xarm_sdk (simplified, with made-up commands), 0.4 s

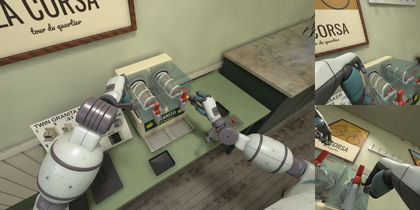R 663 -345 272, 97 14 -22, 23 -12 96, 0, tips 21 47 153, 26 64 155, 9 54 87. L 713 -46 406, 28 -45 -85, -89 20 -40, 28, tips 24 -24 133, 25 -92 135, 8 -54 92. Base. Camera 255 80 869, 58 -31 -75, -50 -86 -2
right.set_servo_cartesian([663.1, -345.2, 271.7, 102.7, -8.4, 96.1])
right.set_gripper_position(0)
right.move_thumb(20.7, 46.8, 153.3)
right.move_index(25.6, 63.5, 154.8)
right.move_middle(8.7, 54.4, 86.9)
left.set_servo_cartesian([713.4, -45.7, 406.5, -154.6, -20.4, -112.3])
left.set_gripper_position(203)
left.move_thumb(23.9, -24.1, 132.8)
left.move_index(24.5, -91.9, 134.8)
left.move_middle(8.4, -54.0, 92.4)
base.move(0.0, 0.0, 0.0)

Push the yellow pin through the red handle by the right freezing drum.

right.set_servo_cartesian([663.4, -344.0, 272.0, 102.7, -8.4, 96.2])
right.move_thumb(20.8, 49.8, 152.5)
right.move_index(25.5, 63.3, 154.3)
right.move_middle(8.7, 54.3, 87.4)
left.set_servo_cartesian([713.5, -45.3, 406.2, -154.6, -20.5, -112.3])
left.set_gripper_position(205)
left.move_thumb(24.0, -24.2, 132.8)
left.move_index(24.6, -91.7, 134.5)
left.move_middle(8.4, -54.5, 92.0)
base.move(0.0, -0.1, 0.0)
